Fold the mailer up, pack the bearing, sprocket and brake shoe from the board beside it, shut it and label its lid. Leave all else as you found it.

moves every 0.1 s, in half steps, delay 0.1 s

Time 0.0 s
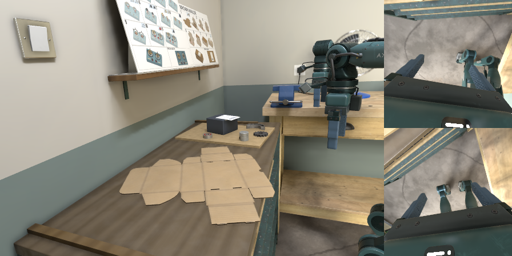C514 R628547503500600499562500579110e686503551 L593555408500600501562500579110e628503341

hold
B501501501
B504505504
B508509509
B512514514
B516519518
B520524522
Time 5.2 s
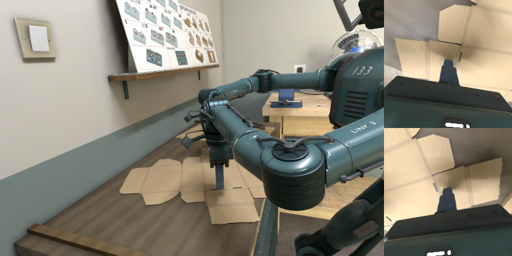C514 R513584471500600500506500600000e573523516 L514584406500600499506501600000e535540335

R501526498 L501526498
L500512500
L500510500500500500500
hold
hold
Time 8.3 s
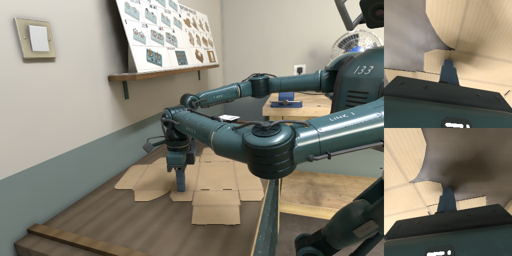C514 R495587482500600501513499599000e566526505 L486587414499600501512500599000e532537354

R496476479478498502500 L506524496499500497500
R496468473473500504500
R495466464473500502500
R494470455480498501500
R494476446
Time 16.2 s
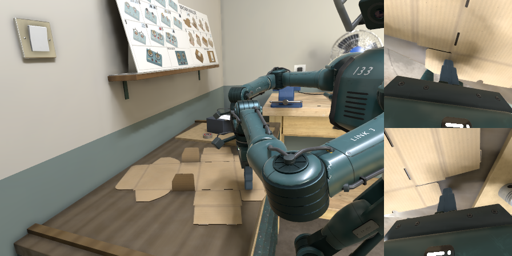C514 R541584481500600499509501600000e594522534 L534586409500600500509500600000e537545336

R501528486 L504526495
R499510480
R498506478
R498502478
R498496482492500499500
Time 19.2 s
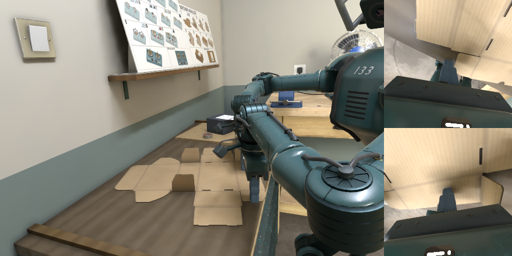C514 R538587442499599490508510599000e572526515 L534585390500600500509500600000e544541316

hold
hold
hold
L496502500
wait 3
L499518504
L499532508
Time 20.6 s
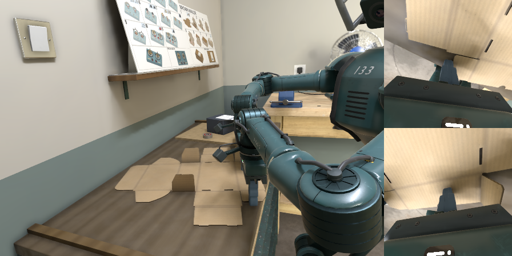C514 R538587442499600490508510599000e572526515 L533588393500600499508501600000e543544319

L499486519516502498500
L501474524525502497500
L501468530531500497500
L502468538529500497500
L503470546522502498500
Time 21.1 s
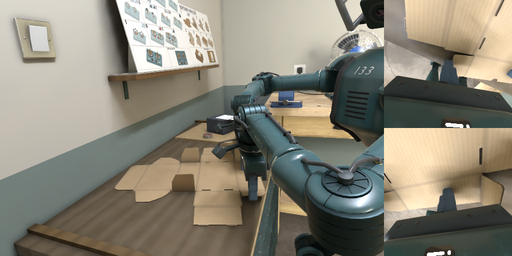C514 R538587443499600491508509599000e572526515 L533584394501600510508490599000e544543316

L504476555511502500500
L503488562503500499500
L502504559498500499500
L503520562500500500500
L503542553504500500500
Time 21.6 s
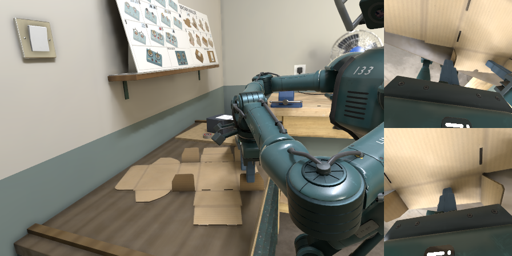C514 R538587443499600490508510599000e572526515 L535578407502599517509483598000e540543325

L503552536507500499500
L500538517507500499500
hold
hold
L498502499
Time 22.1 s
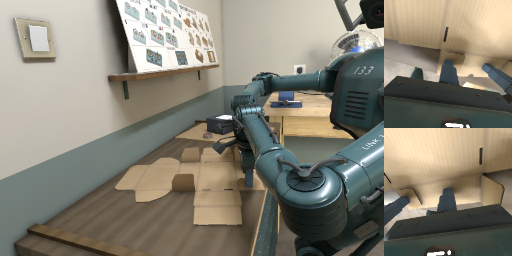C514 R538587443499600490508510599000e572526515 L535587415502598521508479597000e540548330

hold
hold
L497462486491500501540e488470504
L493426474485504500540
L490422472488518502540
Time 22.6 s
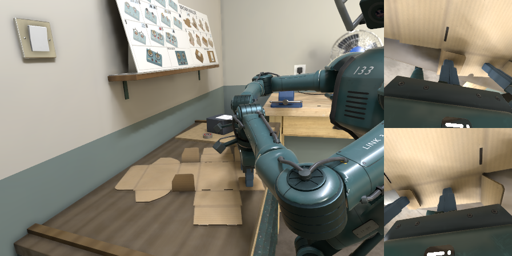C514 R538587443499600490508510599000e572526515 L535584414502598519508481598004e539546330

L485446479496530500540
L469470492500536500540
R504516495500500500500 L453486505501538498540
R516492487504502501500 L444494512501540498540
R532468474507502505500 L441496513500538500540
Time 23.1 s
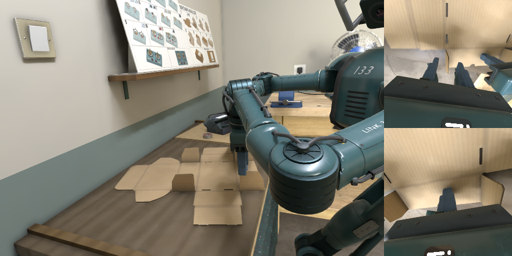C514 R538587443498600491508509599000e572526514 L529571410505599513533486593049e536538331

R545468458507504516500 L444496512499538502540
R552482445507508524500e474474462 L443496514499538502540
R554498435508510529500 L442496516500538500534
R549502431509510532500 L441496513500538500500
R530504424506508528500 L442496509502538501500
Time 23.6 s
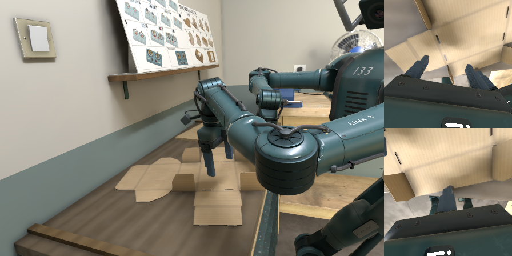C514 R549582431483599499512503599000e566520506 L514569414510599510562486577094e533535339

R507508417503506525500 L441500509502540501500
R488510411500506522500 L439500506499540502500
R482510415498506521500 L439502506499538502500
R487506445 L442502505500538500500
R496504479500500504500 L447508503502538501500
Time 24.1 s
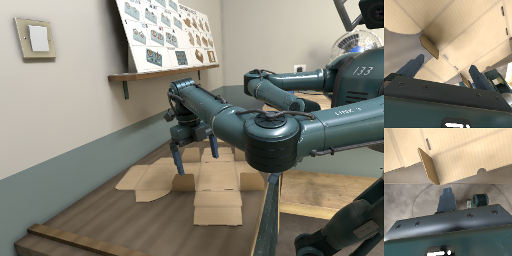C514 R551584410462592504518504598000e557521481 L499569416513599507585486551110e531531350

L462522502501538503500
L477538499499538502500
L490552498500538500500
L497554501500536500500
L500536500500524500500
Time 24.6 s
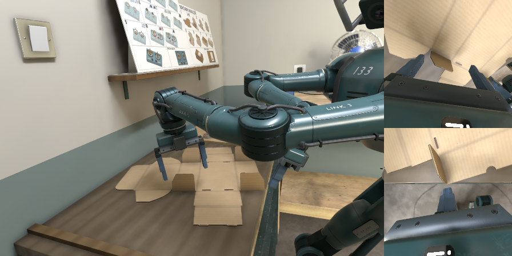C514 R550585407460591504518504598000e556521477 L490576416514599502597485519110e531531359

L500514500
L500502500
hold
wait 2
L502500501
L503498499
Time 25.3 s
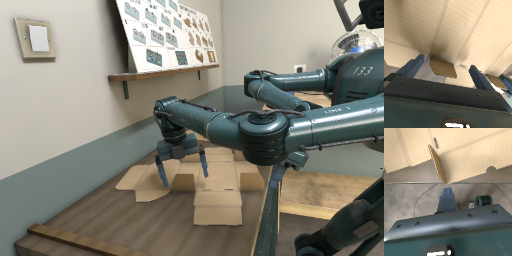C514 R550585407460591504518504598000e556521477 L490580416514599501599485509110e531533359

Le500494494
hold
R500500500 L500500500
hold
R496500500 L505502498
R488500502499502502500 L511502494502498501500
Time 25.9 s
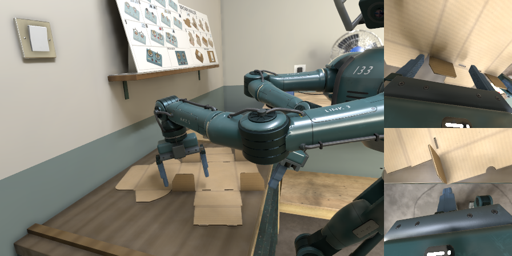C514 R550585407460591504518504598000e556521477 L490580416514599501599485509110e531532359

R480498503 L518502492
R473492502 L524500494500498500500
R471484503499502504500 L522494498
R471476503499504513500 L522490500
R462472504501506524500 L523488501
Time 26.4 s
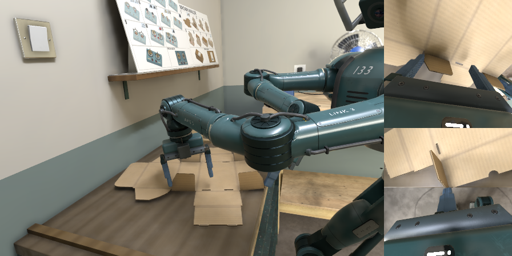C514 R547583407460591503519505598000e557520479 L494579415512599502599488510110e531533354

R455472506501508535500 L527488502499498493500
R447472509498510542500 L529490503499498493500
R444474512498510542500 L529494503
R441478513498510542500 L526498504
R439482512496508542500 L525500503
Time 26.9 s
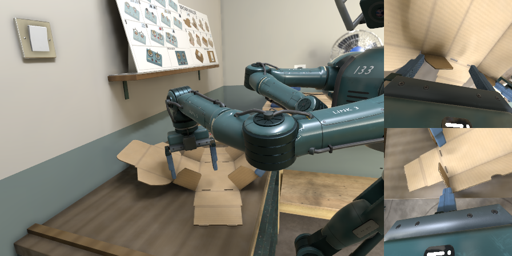C514 R539574408437577505522511597000e557514476 L497574415510600502599490511110e531532351

R435492513498508538500 L523502503500498489500
R437502513498506532500 L521506502
R450510512498504521500 L525504501499498491500
R470518510499504508500 L533502503499496491500
L540498501499494491500e501498486
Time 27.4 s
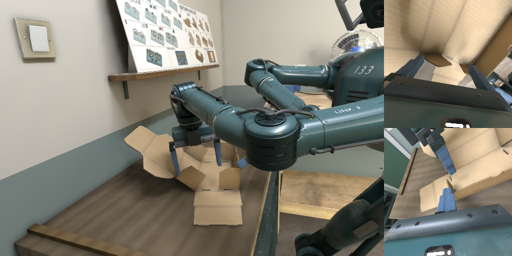C514 R527568409416554507521521595000e557511474 L501571415510599502599490513110e531531350

L547502501499492491500e501490481
L556510499499490491500e501492475
L565520498499490493500e504508474
L560530496496492499500e505514476
L538538496494496510500
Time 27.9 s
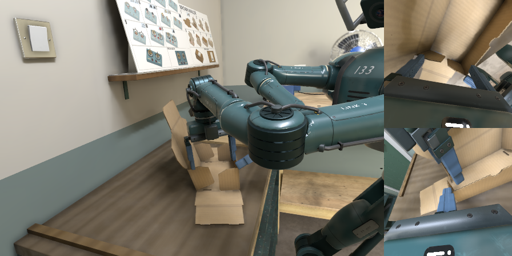C514 R527568409415553508522521595000e557512473 L512568416508600503598491519110e532529344

L517544496493498519500
L506548496492498520500
L503546497494498510500
L503538497496498499500
hold
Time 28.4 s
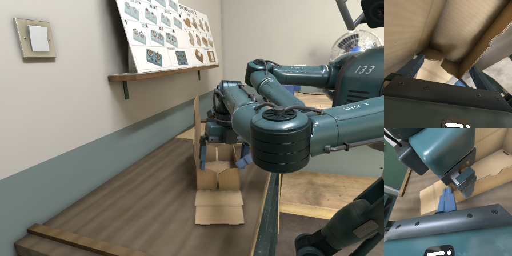C514 R527568409415553508522521595000e556512473 L517573416485599499597515521110e532529342

L504532495
hold
R491508505
R496488505
R521480502501500492500e504474501 L503534499499500487500
R564484497501496486500e506466485 L502538505497498490500
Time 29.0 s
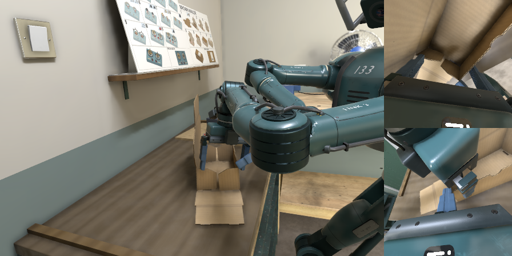C514 R527568410416554508522521595000e557511474 L517573416483599498596517522110e532529342

R586506506503494475500e504480495 L501540507497498492500
R573518533504494469500 L501540507
R547524562502494462500 L502538505501500487500
R528524580503492460500
R512522593503492460500
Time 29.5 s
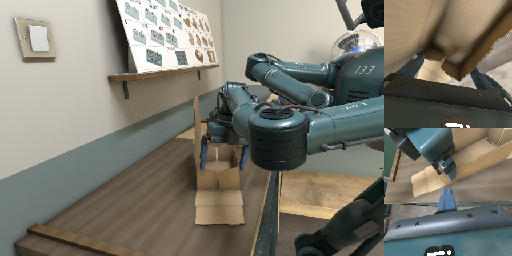C514 R544568415429571506521514597000e558507480 L517573416480598496595520523110e532529344

R499516601504490463500e552514635
R490512606504490463500e566514636
R487512609504488463500
R485508608504488463500
R484510610504488463500
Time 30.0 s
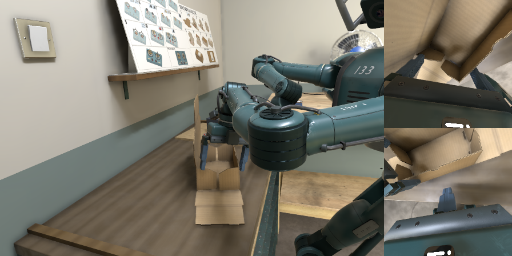C514 R545571441456590503515505599000e573508514 L517573416480598496595520523110e532529344

R479512608503490467500
R471516605501494475500
R462520601502496484500
R453524597502498490500
R449526596501500492500
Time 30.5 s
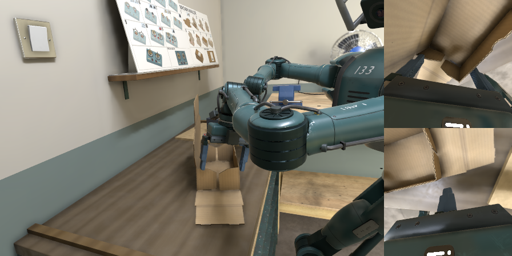C514 R539574468480598501509501600000e590511530 L517573416480598496595520523110e532529344

R447526595501500492500
R447526595500500494500
R447526595500500494500
R449526596500500494500
R447526595500500494500
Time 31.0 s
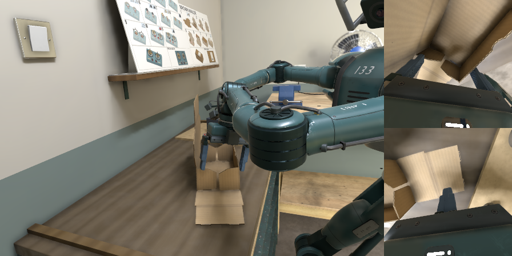C514 R526580493486599501509500600000e595516534 L517573416480598496595520523110e532529344

R457520575e488502493
R478512539501500498500e491496494
R492504510e500500500
Re498500499
hold
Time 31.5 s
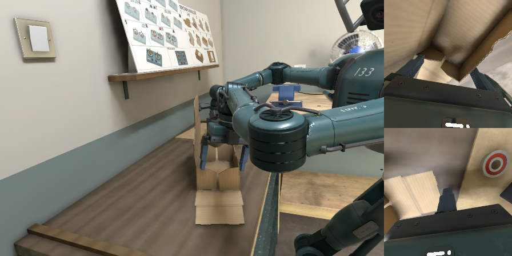C514 R519583508489599501509500600000e594517533 L517573416480598496595520523110e532529344

hold
hold
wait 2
R495506502
R493506501
hold
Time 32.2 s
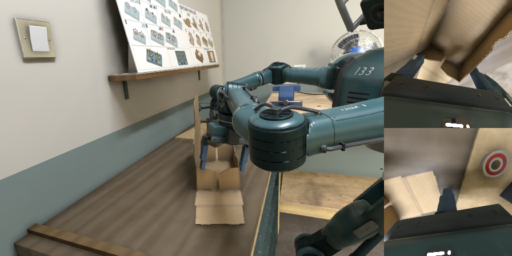C514 R519583508489599501509500600000e594517533 L517573416480598496595520523110e532529344

hold
hold
R489524496501498498500
R483540489501496498500
R486534481
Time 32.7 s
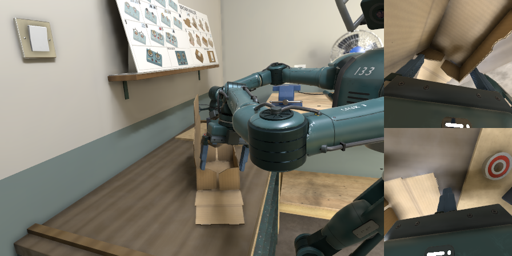C514 R517586507489599501508500600000e593517533 L517573416480598496595520523110e532529344

R492514482500498500500
R494510478
R494506478
R496490483494500500500
R496472483489500500500
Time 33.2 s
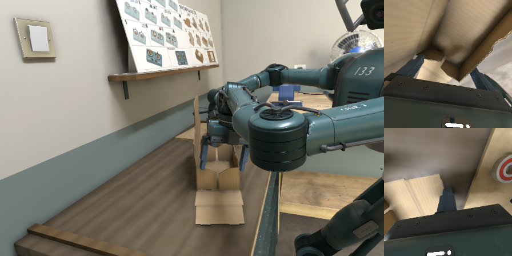C514 R516587504489599502507499600000e590518531 L517573416480598496595520523110e532529344

R495452474485500500500
R493446463483498500500
R492452450482498502500
R492466443483498500500
R494484457
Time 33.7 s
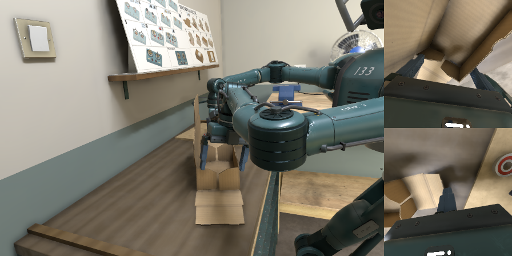C514 R516574498488599491507510599000e591515531 L517573416480598496595520524110e532529344

R495502481494500498500
hold
hold
R496506499496500500540
R497514490485500500540
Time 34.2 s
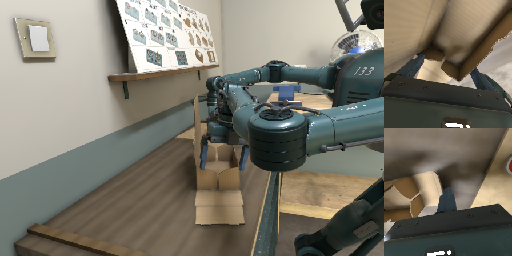C514 R515573494489599487507514599000e590515531 L517573416480598496595520524110e532529344

R497520481470500501540
R495520474462500502540
R495516468461500502540
R495518464461500502533
R495522464461500502500
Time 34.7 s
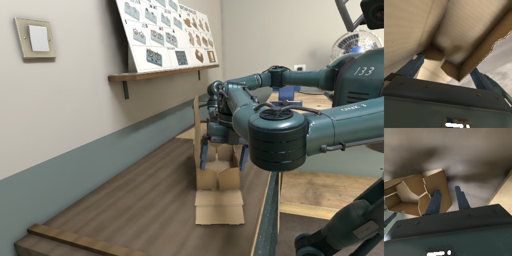C514 R515576488487591460506541591039e593521533 L516573416480598496595521524110e532529344

R495530464461500502500
R495534464462500502500
R495520464462500504500e504532500
R494500465465504506500e512524503
R495490459476510512500e524516510
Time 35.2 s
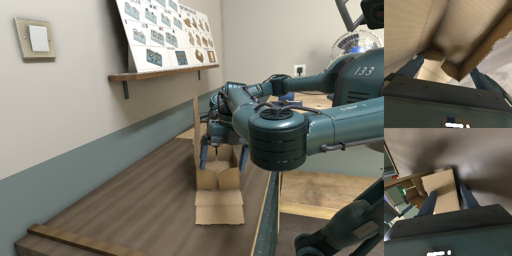C514 R515580480484572433505569572058e595530534 L516573416480598496595521523110e532529344

R494476461493518519500
R494464455509520521500
R492462450520520521500
R492470445522518520500
R488480448525518519500
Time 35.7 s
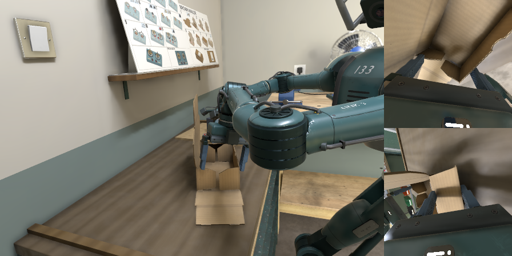C514 R514573472461570440505566575060e601528537 L517573416480598496595520522110e532529344

R486484438524516520500
R486490454523516522500
R489496474e482480491 Le503518499
R493498486502502505500
R494500493499500502500
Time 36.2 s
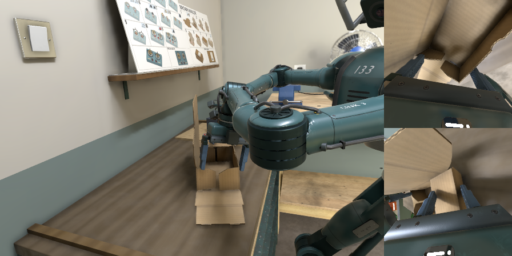C514 R512570462445573459506553585059e597520535 L516573417480598496595521523110e532529344

hold
hold
R491504496506500502470
R488506497516502502500
R488512497526502500500
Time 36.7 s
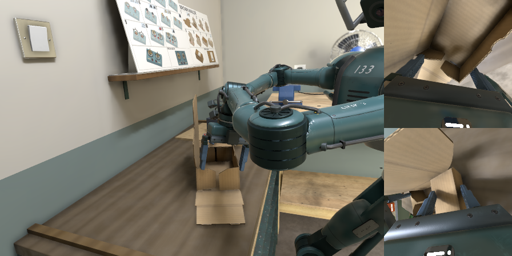C514 R512570462444573462506550587055e596519535 L516573417480598496595521524110e532529344

R490516498532500500500
R493526497537498500500 L504534500
R491536496539500498500 L506530500
R492550499538500496500 L506528500
R493556501536500497500 L506524500
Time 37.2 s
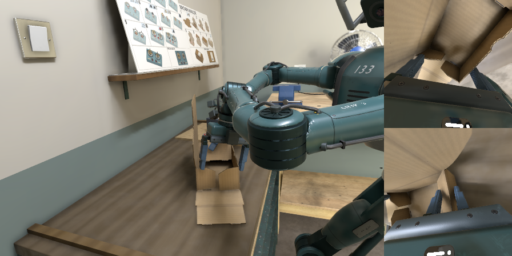C514 R511575462444582487507520598031e587516529 L516573417480598496595521524110e532529344

R496558500531500497500e457504461 L506522500
R497550501524500499500 L504518500
R499536504
hold
hold
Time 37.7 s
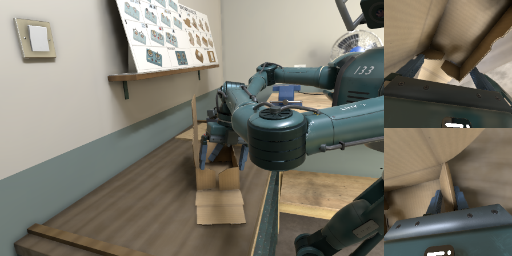C514 R510582461445584503507501600031e578516521 L516573417481598496595519523110e532529344

hold
R497522512504496500490
R498522521509494499490
R497524523514496501490
R496528522516498502490
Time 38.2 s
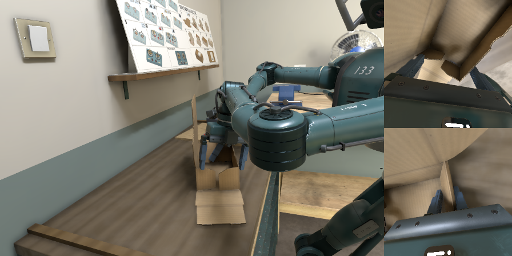C514 R511583462447585504504498600027e578515521 L516573416482598497596518523110e532529344

R497528518512498503490
R495528517507500503490
hold
hold
hold
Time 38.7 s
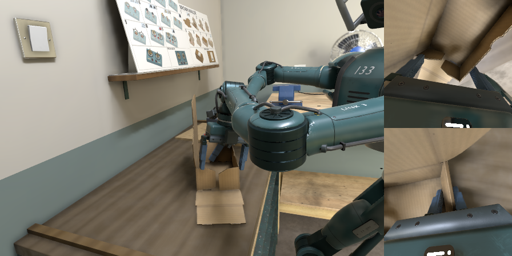C514 R511583463447584508504493600026e577515520 L516573416482598497596518523110e532529344

hold
R497532514504500501490
R497536514
R497544514
R497550512
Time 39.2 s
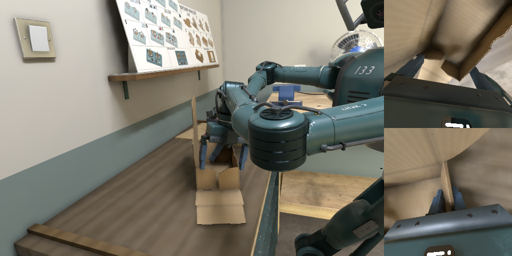C514 R511583463447584508504493600023e577515520 L516573416482598497596518523110e532529344

R497554512
R497558512503498503490
hold
hold
hold
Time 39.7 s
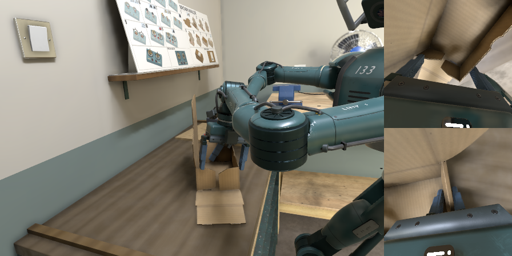C514 R511583463447584508504493600021e577515520 L516573416482598497596518523110e532529344

hold
hold
hold
R496556509503498503490
hold
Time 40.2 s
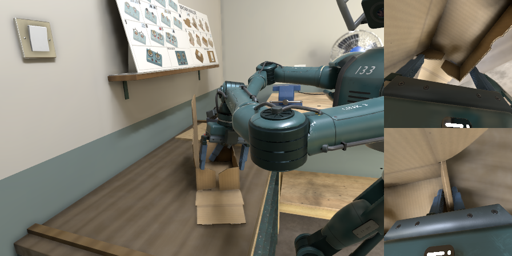C514 R511583463447584509504492600021e577515520 L516573416482598497596518523110e532529344

hold
hold
hold
hold
hold
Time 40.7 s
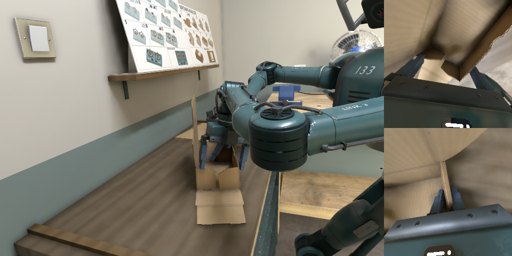C514 R511583464447584509504492600019e577515520 L516573416482598497596518523110e532529344

hold
hold
hold
hold
hold
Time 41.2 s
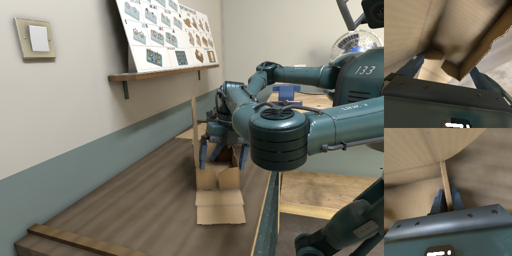C514 R511583464447584509504492600018e577515520 L516573416482598497596518523110e532529344

hold
hold
hold
hold
hold
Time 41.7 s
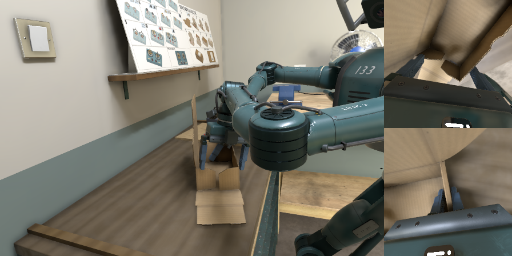C514 R511583464447584509504492600017e577515520 L516573416482598497596518523110e532529344

R497554507501498503490 L504522500500504489500
R497552507 L505522498500508489500
R496552509 L505522498500508489500
R496550509 L505522498500508489500
R496550509506498502500
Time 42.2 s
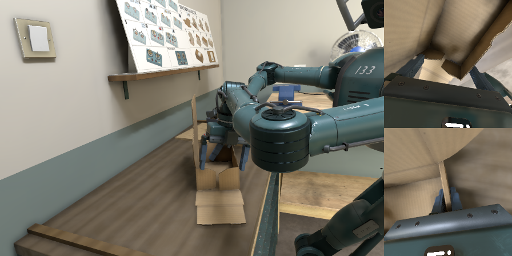C514 R511583464447584508504494600014e578515521 L516573416482598498596518519110e532529343

hold
hold
hold
hold
hold
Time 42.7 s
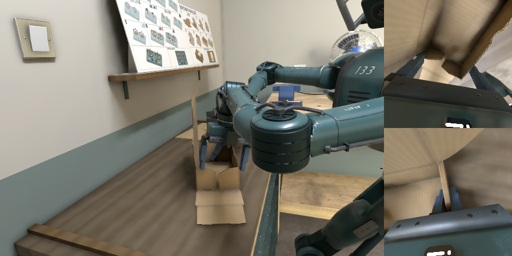C514 R511583464447584508504493600013e578515521 L517573415482598498597518518110e532529343

hold
hold
hold
hold
R497550507505498504504
